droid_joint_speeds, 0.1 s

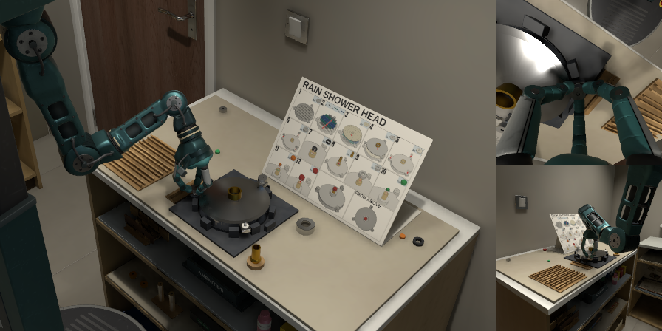R joints 31 5 111 -37 -98 -122, 337 -233 72, 1 0 -100, 19 98 0, 17, tips 0 -17 151, 13 7 151, -16 9 152. Torso joints 719. Base. Camera -702 -1066 1171, 67 43 -61, 56 -83 3

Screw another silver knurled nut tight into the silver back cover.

[-0.02, 0.21, -0.27, -0.28, -0.68, 0.93, 0.79, 0.000, 0.000, 0.000, 0.000, 0.000, 0.000, 0.000, 0.000, 0.000, 0.000, 0.000, 0.000, 0.00]
